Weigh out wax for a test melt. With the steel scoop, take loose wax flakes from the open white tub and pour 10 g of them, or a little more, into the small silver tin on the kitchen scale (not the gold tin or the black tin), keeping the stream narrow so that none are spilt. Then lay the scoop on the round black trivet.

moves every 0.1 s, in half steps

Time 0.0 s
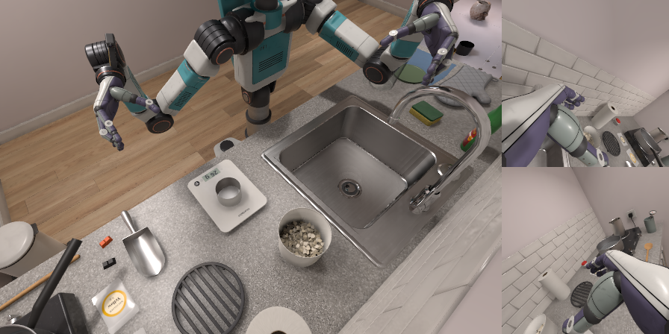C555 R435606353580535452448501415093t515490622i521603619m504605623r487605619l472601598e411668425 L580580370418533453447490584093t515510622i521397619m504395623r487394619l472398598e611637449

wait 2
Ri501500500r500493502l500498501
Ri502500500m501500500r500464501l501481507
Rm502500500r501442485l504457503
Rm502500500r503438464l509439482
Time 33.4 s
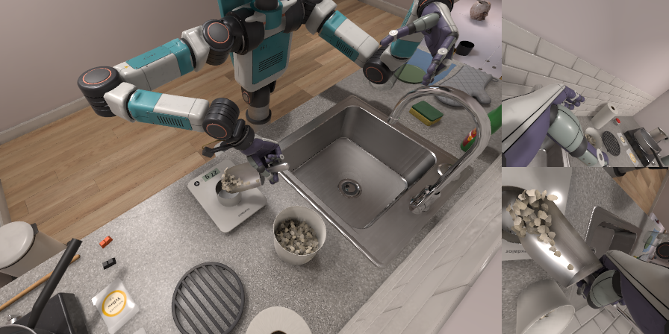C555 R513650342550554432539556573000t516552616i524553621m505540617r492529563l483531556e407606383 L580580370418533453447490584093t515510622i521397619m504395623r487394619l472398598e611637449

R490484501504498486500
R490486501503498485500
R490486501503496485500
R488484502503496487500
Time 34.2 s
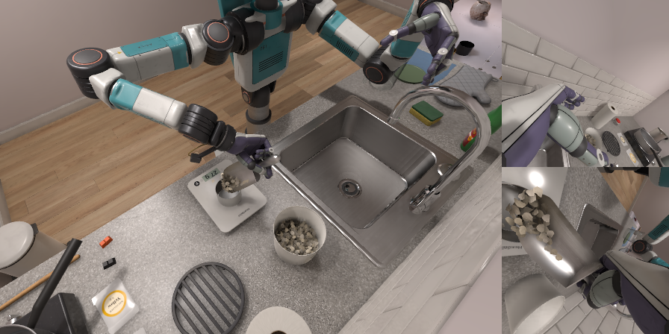C555 R509643342564545437547542578000t516552616i524553621m505540617r492529563l483531556e400599393 L580580370418533453447490584093t515510622i521397619m504395623r487394619l472398598e611637449

R487486500503496487500
R488486502504494486500
R487486500504494486500
R487488500503496487500
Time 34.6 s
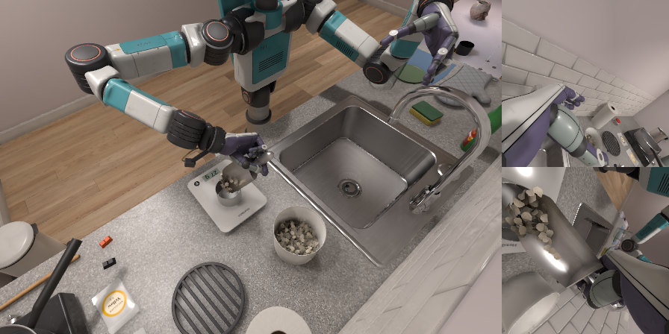C555 R507640342570539441548535580000t516552616i524553621m505540617r492529563l483531556e398599396 L580580370418533453447490584093t515510622i521397619m504395623r487394619l472398598e611637449

R488490502504494489500m499491493
R488492502505494488500
R488492502505494488500
R490492503505492491500 L497498503
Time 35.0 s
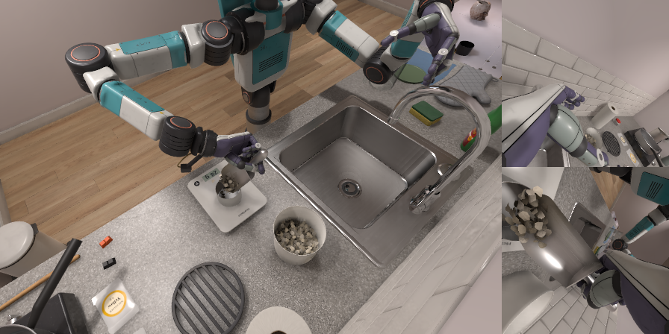C555 R505639342576535445548528583000t516552616i524553621m505540617r492529563l483531556e397600398 L580580370418533453447490584093t515510622i521397619m504395623r487394619l472398598e611637449

R490492501505492491500
R492494499504494492500
R493494501502496493500
hold
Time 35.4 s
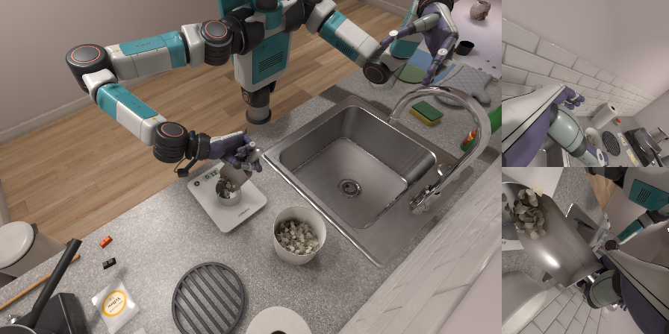C555 R503637343581531450545523586000t516552616i524553621m505539617r492529563l483531556e396601399 L580580370418533453447490584093t515510622i521397619m504395623r487394619l472398598e611637449

R498498501
hold
hold
R501498502t512529477
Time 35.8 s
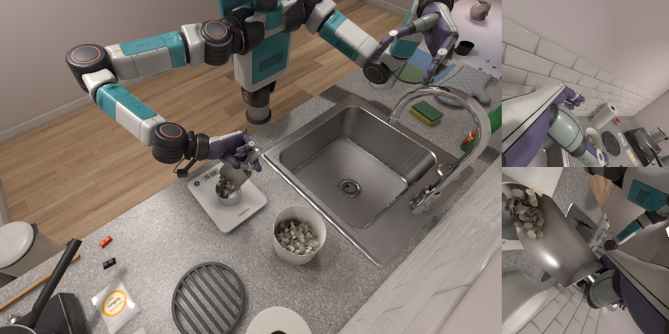C555 R502637343581530450545522587000t516552616i524553621m505539617r492529563l483531556e396601399 L580580370418533453447490584093t515510622i521397619m504395623r487394619l472398598e611637449

hold
L501500502
R499498498502500499500
R497496497503500497500
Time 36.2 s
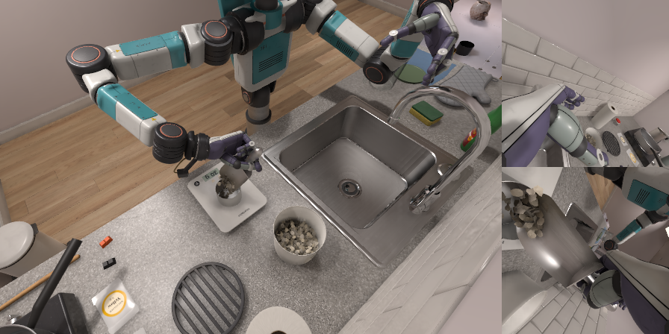C555 R503636343582530450545521587000t516552616i524553621m505539617r492529563l483531556e396601399 L580580370418533453447490584093t515510622i521397619m504395623r487394619l472398598e611637449

R496492493506500495500
R494490487509500492500
R493488482512500490500
R493488482512500490500
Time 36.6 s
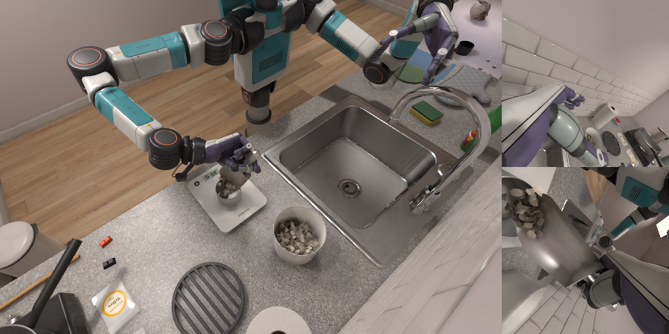C555 R502635340583528452546513588000t516552616i524553621m505539616r492529563l483531556e397602397 L580580370418533453447490584093t515510622i521397619m504395623r487394619l472398598e611637449

R492490484511500491500
R491492486509500489500
R490494488511500488500
R487494490512500490500
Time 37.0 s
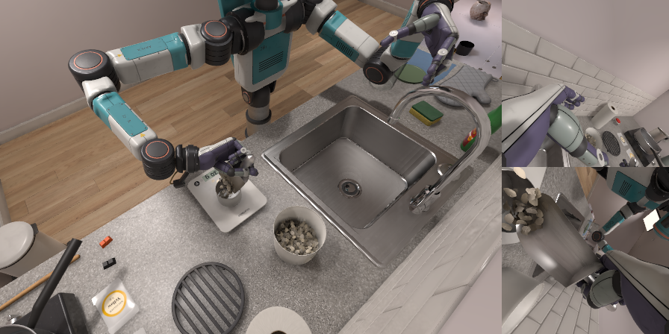C555 R500633337585525454547503588000t516552616i524553621m505539616r492529563l483531556e398603396 L580580370418533453447490584093t515510622i521397619m504395623r487394619l472398598e611637449

R488496489512500490500
R491496486509500489500
R491496486509500489500
R491498489512500490500 L498498501
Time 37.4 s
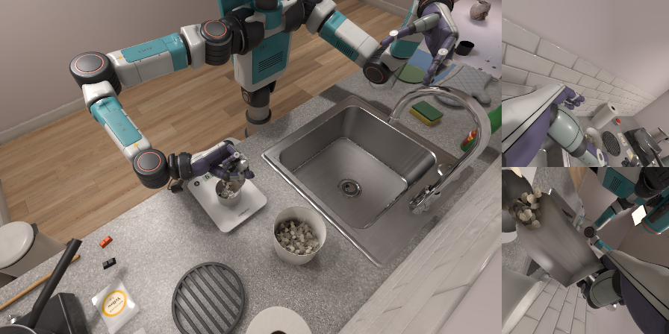C555 R497632334587522457546490588000t516552616i524553621m505539616r492529563l483531556e399604394 L580580370418533453447490584093t515510622i521397619m504395623r487394619l472398598e611637449

R489500491511500491500
R488500489511500491500
R488500489514500491500
R488500489514502491500
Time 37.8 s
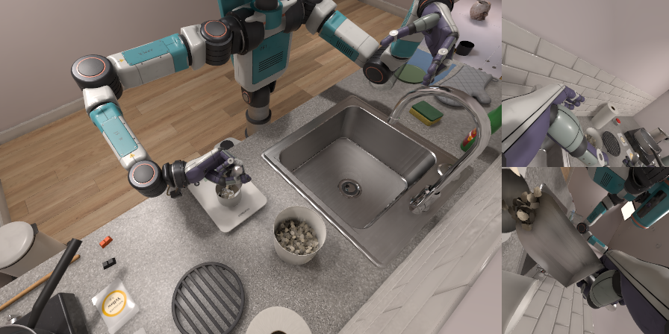C555 R495632331589519459545479587000t516552616i524553621m505539616r492529564l483531556e400605393 L580580370418533453447490584093t515510622i521397619m504395623r487394619l472398598e611637449

R491502489511502491500
R495502494508500494500
R496500495
hold
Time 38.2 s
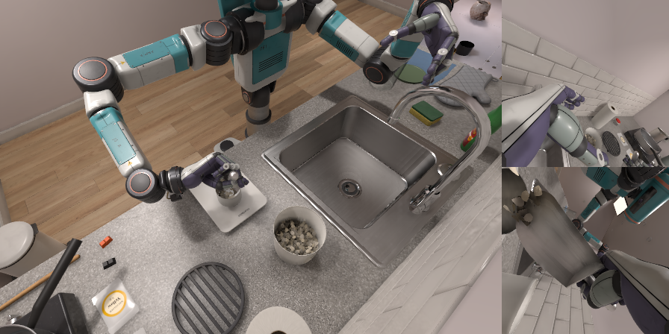C555 R494633329590517459544471585000t516552616i524553621m505539616r492529564l483531556e401606391 L580580370418533453447490584093t515510622i521397619m504395623r487394619l472398598e611637449

hold
Rt512528478
hold
hold
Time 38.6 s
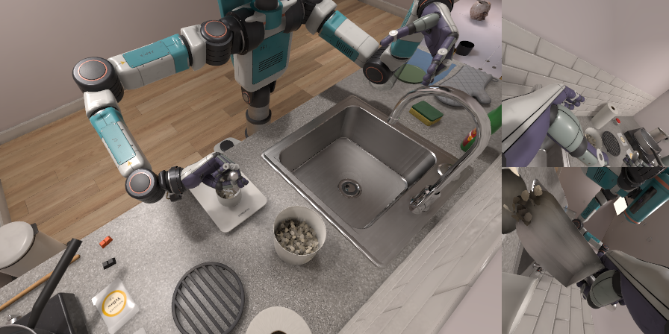C555 R494633329590517459544471585000t516552616i524553621m505539616r492529564l483531556e401606391 L580580370418533453447490584093t515510622i521397619m504395623r487394619l472398598e611637449

hold
hold
hold
R500498500502500499500
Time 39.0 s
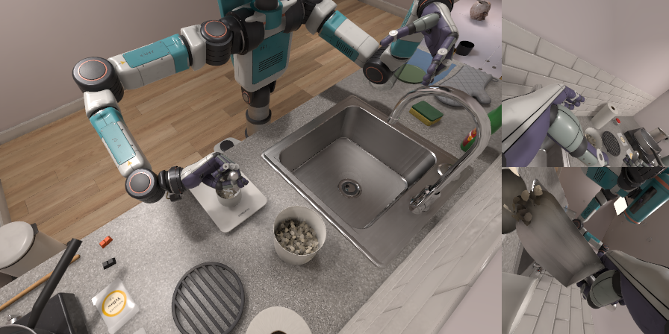C555 R494633329590517459544471585000t516552616i524553621m505539616r492529564l483531556e401606391 L580580370418533453447490584093t515510622i521397619m504395623r487394619l472398598e611637449

R499498498504500499500
R499500496507500496500
R501502492510500494500
R500504487512500493500
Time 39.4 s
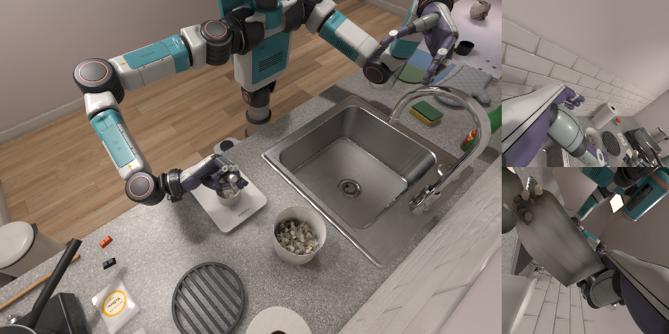C555 R493633328590517460543466583000t516552616i524553621m505539616r492529564l483531556e401607390 L580580370418533453447490584093t515510622i521397619m504395623r487394619l472398598e611637449

R500504487515500490500
R498506486516500492500
R496506485516500492500
R496506485516500492500
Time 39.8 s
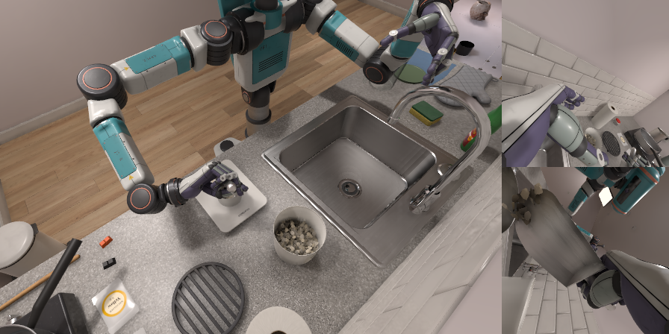C555 R493634325591515462540453579000t516552616i524553621m505539616r492529564l483531556e404608387 L580580370418533453447490584093t515510622i521397619m504395623r487394619l472398598e611637449

R494508487515500493500
R494510487516500494500
R494510487518500493500
R494512487518500493500
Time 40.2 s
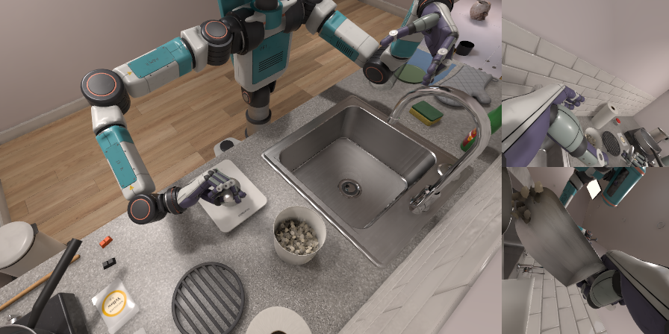C555 R492636322592515464538443573000t516552616i524552621m505539616r492529564l483531556e406610384 L580580370418533453447490584093t515510622i521397619m504395623r487394619l472398598e611637449

R493512485516502494500
R494510487516500494500
R497508490513500497500
R498506494509500498500
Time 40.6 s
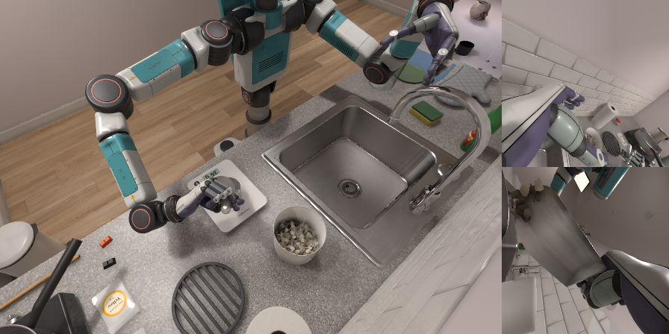C555 R491639319593515466535433565000t516553616i524552620m505539616r492529564l483531556e409612381 L580580370418533453447490584093t515510622i521397619m504395623r487394619l472398598e611637449

hold
R500500500
R500500500 L499500498
R498498501
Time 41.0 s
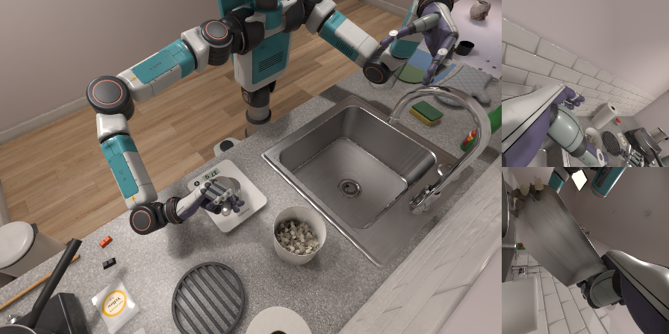C555 R491640318593515466534431563000t516553616i524552620m505539616r492529564l483531556e409612381 L580580370418533453447490584093t515510622i521397619m504395623r487394619l472398598e611637449

hold
hold
hold
hold
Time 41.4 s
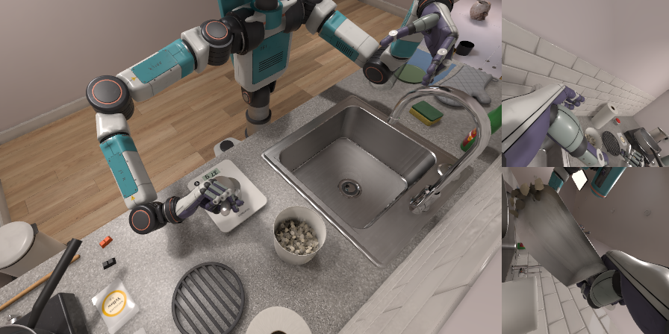C555 R491640318593515466534431563000t516553616i524552620m505539616r492529564l483531556e409612381 L580580370418533453447490584093t515510622i521397619m504395623r487394619l472398598e611637449

hold
hold
R503502497506500498500
R503506495510500497500
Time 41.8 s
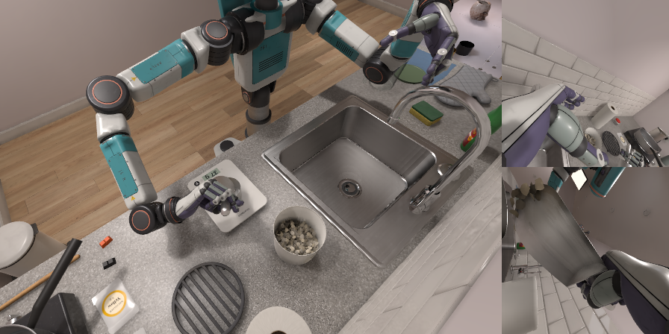C555 R491640318593515466534429562000t516553616i524552620m505539616r492529564l483531556e409612381 L580580370418533453447490584093t515510622i521397619m504395623r487394619l472398598e611637449

R505510493513500494500
R505510491518500493500
R503512487518500493500
R500512487518500493500
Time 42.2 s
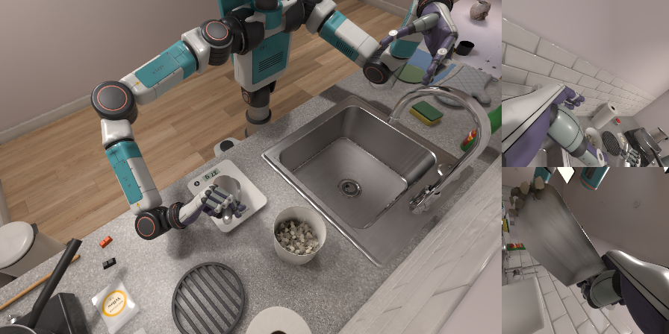C555 R492642316594514468530421554000t516553616i524552620m505539616r492529564l483531556e412614378 L580580370418533453447490584093t515510622i521397619m504395623r487394619l472398598e611637449

R497514487519500492500
R494516487519500492500
R495512488515502496500t508525483i494481491m499494497
R498508494510500497500
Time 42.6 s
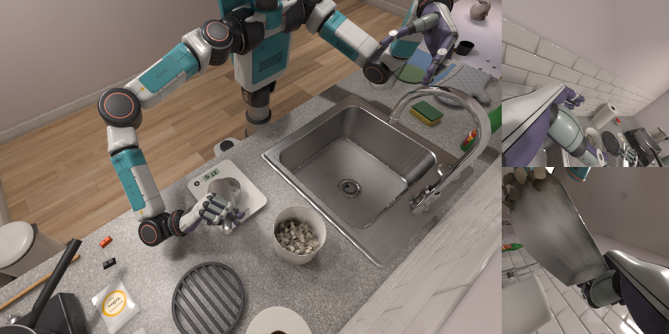C555 R491645313594513470526414543000t516553616i524552620m505539616r492529564l483531556e415617376 L580580370418533453447490584093t515510622i521397619m504395623r487394619l472398598e611637449

R499504498506500498500t508525482m499494496
Rt508526482m499493495
Ri493482491
hold
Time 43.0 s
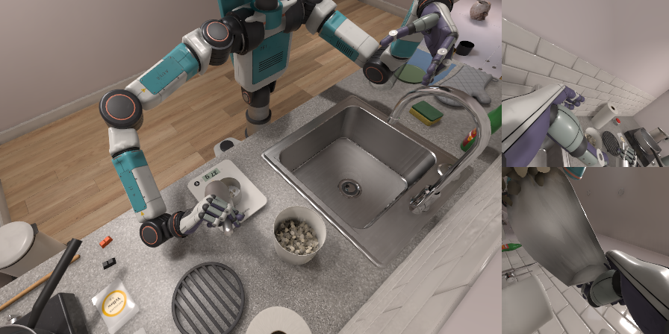C555 R491646312595513470525412540000t516554617i525551620m505540617r492529564l483531556e415618375 L580580370418533453447490584093t515510622i521397619m504395623r487394619l472398598e611637449

hold
R499494498m499492495
R499492498
R496490495501504502500 L498498504
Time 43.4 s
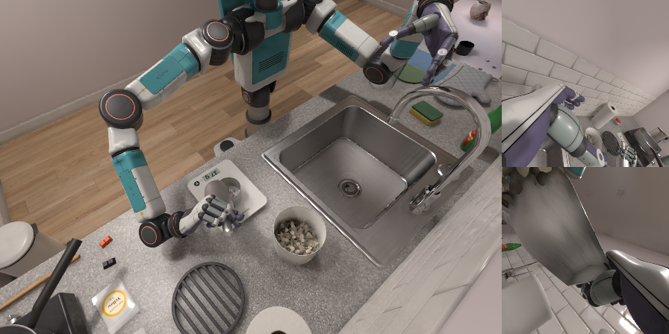C555 R491646312595513470525412540000t516554617i525551620m505540617r492529564l483531556e415618376 L580580370418533453447490584093t515510622i521397619m504395623r487394619l472398598e611637449

R497488490500508503500t508526481
R499488480501512504500
R497488471502516506500
R493490464502520509500
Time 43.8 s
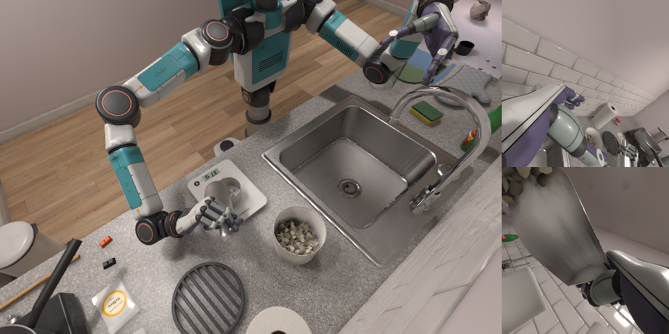C555 R490643307591516462531412537000t516554617i525551620m505540618r492529564l483531556e413616377 L580580370418533453447490584093t515510622i521397619m504395623r487394619l472398598e611637449

R491492458503524510500
R489494459505526512500
R486494462503528513500
R488494463502528512500 L498498501
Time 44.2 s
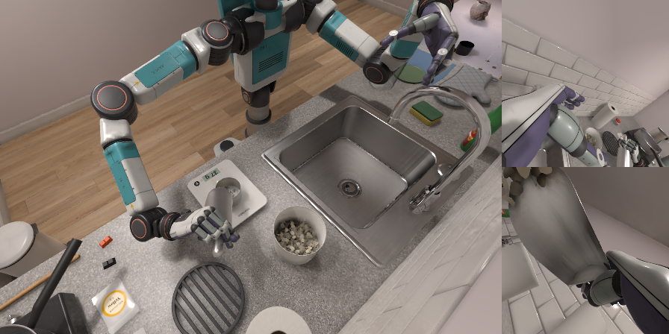C555 R487643297580525446545415528000t516554617i525551620m505540618r492529564l483531556e411614379 L580580370418533453447490584093t515510622i521397619m504395623r487394619l472398598e611637449

R489494465503528513500
R495494473506526516500
R497496481507524518500
R501496492507520518500
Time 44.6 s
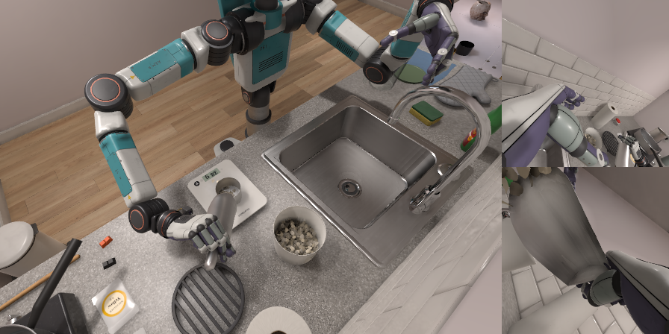C555 R486642290565535432558420514000t516554617i525551620m505540618r492529564l483531556e408611382 L580580370418533453447490584093t515510622i521397619m504395623r487394619l472398598e611637449

R503498500508518519500
R507500505511516522500
R508500509511516525500
R509502511509516524500e485496520 Le499500498
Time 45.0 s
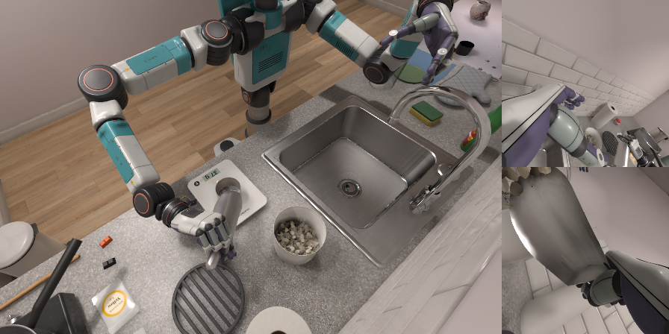C555 R486643290548550428572431500000t516554617i525551620m505540618r492529564l483531556e404608387 L580580370418533453447490584093t515510622i521397619m504395623r487394619l472398598e611637449

R509500511511514522500
R506500510511514522500
R506500513512516524500
R507498515511514525500
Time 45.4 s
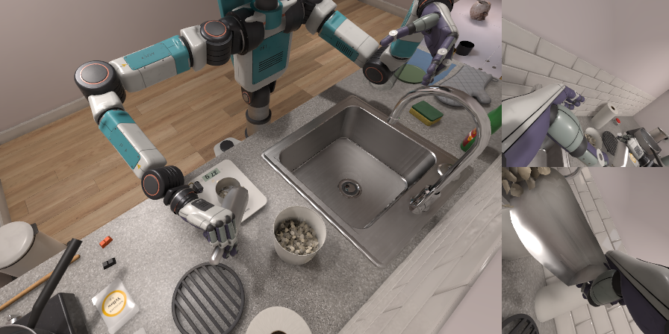C555 R487644293530562428582445486000t516554617i525551620m505540618r492529564l483531556e402607389 L580580370418533453447490584093t515510622i521397619m504395623r487394619l472398598e611637449

R506498513511514522500t511527478i492481490
R505500509508512516500
R504498507506508513500
R502500509505506509500t510527479
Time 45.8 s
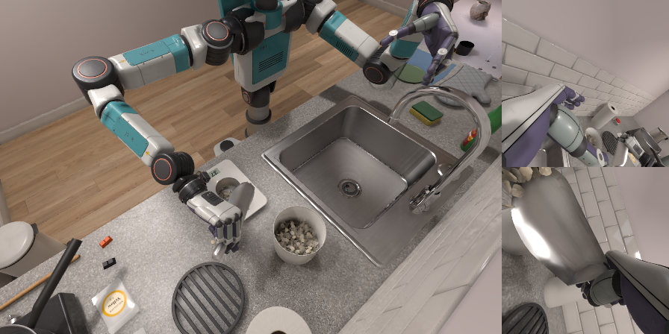C555 R488644295514570430588458476000t516555616i525551620m505540618r492529564l483531556e402604389 L580580370418533453447490584093t515510622i521397619m504395623r487394619l472398598e611637449

R502500509504504507500
hold
hold
hold
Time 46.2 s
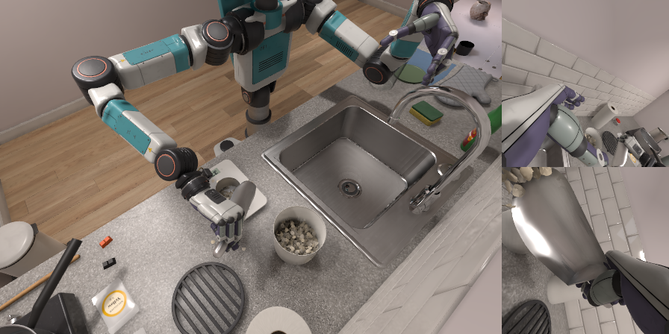C555 R488644296510571431589462474000t516555616i525551620m505540618r492529564l483531556e402604389 L580580370418533453447490584093t515510622i521397619m504395623r487394619l472398598e611637449

Ri492480490
hold
Lt505497501i500497499m500499500
Lt531480502i501488494m500492498r500497499
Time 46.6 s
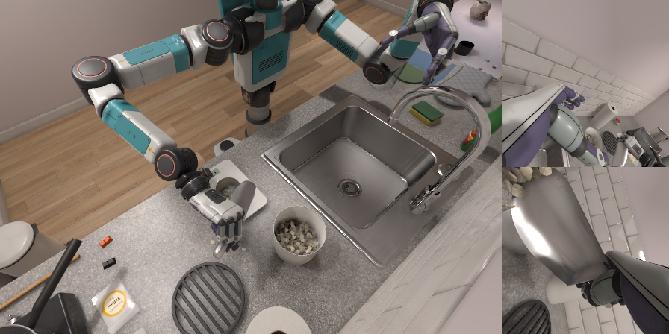C555 R488644296510571430588461474000t516554617i525551620m505540618r492529564l483531556e402604389 L580580370418533453447490584093t515510622i521397619m504395623r487394619l472398598e611637449

Lt555450491i503475485m500476491r499489495l498496497
Lt554423471i505469477m500469486r497478487l495493495
Lt521412455i504478482m500469482r496471479l491487489
R500498503 Lt491432460l491487487
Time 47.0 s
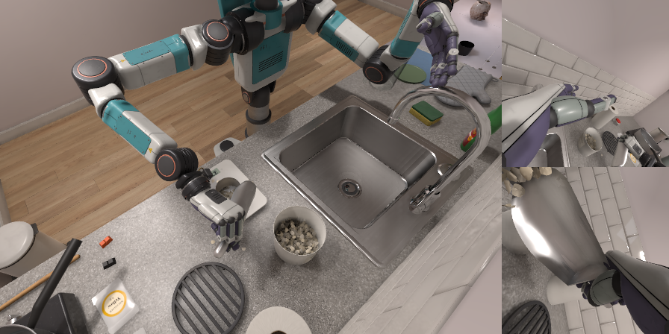C555 R488644296511571430589461474000t516554617i525551620m505540618r492529564l483531556e403604389 L580580370418533452447490584057t580437598i526365599m504364610r485373608l467391593e611637449

R500498500t510526479 Lt479462478m501490491
Ri494481490m498492494 Lt487489495i501501500m501498497r499497497
R498498501t510525479m498493494 Lt493501505i501507507m500518513r500507506l499500500
Rt509525478 Lt490510513i502515513m500572520r502546522l501516513
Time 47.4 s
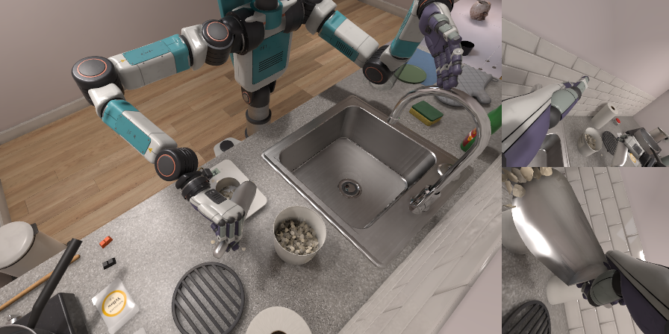C555 R488644295511571430588461474000t515555616i524551620m505540617r492529564l483531556e403604389 L580580370418533453447490584025t560401578i527365598m505358605r483363599l461382584e611637449

R498500501i496481491m498494494 Lt482516515i502519515m501605490r506593505l510558517
Rt508524478m498495494 Lt476518512i502520513m501593460r508599468l518581493
R501498502t508523479i498482491 Lt483512505m501550452r506565456l517569472
Rt506522481i500484493m498497496 Lt490506502r503523464l514535464
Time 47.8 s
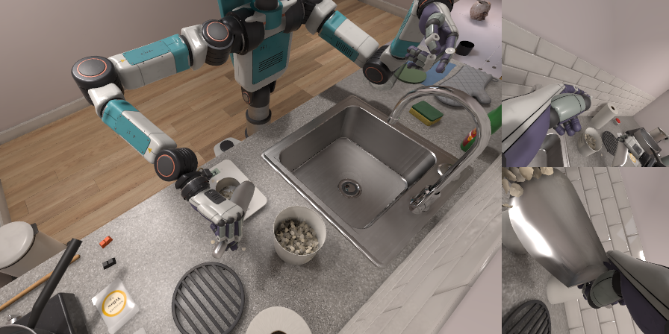C555 R488644295510571430588461474000t514554615i522551620m504538614r492529564l483531556e403604389 L580580370418533453447490584000t539417594i529385613m505464593r490463596l470452596e611637449

Rt506522481m497498497 Lt497503500m500503489r501505484l507509482
Rt503521483m497499499 Lt499502500
R500498500t505523484m499501501 L500500500499500498500t500501501r500502495l501501497
R503496497500502500500t506524485i503486494m499501502 L497502497499502496500t500501500r500501497
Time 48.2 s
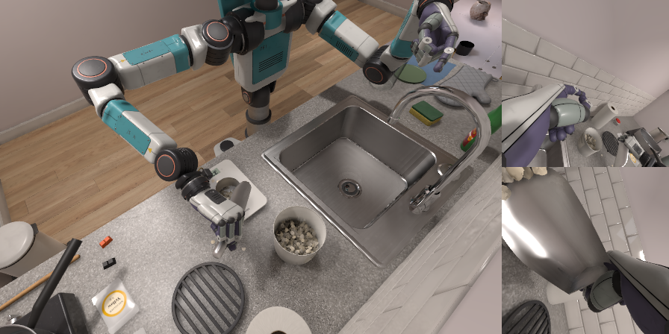C555 R488644295511571430588461474000t511550615i518548619m503535611r492529563l483531556e403604389 L580580370419533453447491584000t533422594i529389615m505471574r492474571l481471568e611637449

R506492492500506500500i502486493m500501502 L493504495498506491500
R508488488502508499500t507525486 L491506492494508487500r500500499l501500498
R510484484502512499500i500486493m500500502 L487510487492510481500
R511480483500514500500i499485492 L483512486489512475500l501500498
